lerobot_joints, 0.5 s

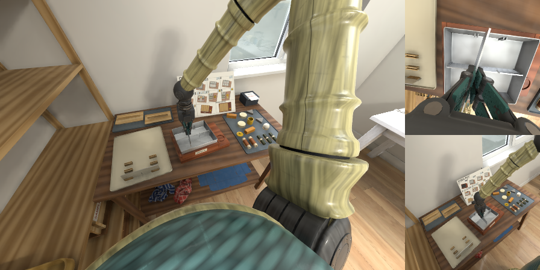R joints 149 25 11 123 -48 -38 56, 615 -266 140, 1 0 -100, -32 -95 -1, 2. Torso joints 581. Head -33 46. Camera 118 -44 651, 59 -38 -72, -54 -84 0
{"j1.pos": 148.6, "j2.pos": 25.2, "j3.pos": 11.0, "j4.pos": 122.6, "j5.pos": -48.0, "j6.pos": -37.6, "j7.pos": 56.3, "grip.pos": 2, "t1.pos": 581.4, "pan.pos": -32.7, "tilt.pos": 45.7}

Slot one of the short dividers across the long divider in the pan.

{"j1.pos": 148.0, "j2.pos": 25.7, "j3.pos": 11.1, "j4.pos": 122.6, "j5.pos": -48.5, "j6.pos": -37.0, "j7.pos": 55.0, "grip.pos": 0, "t1.pos": 581.4, "pan.pos": -32.5, "tilt.pos": 45.7}
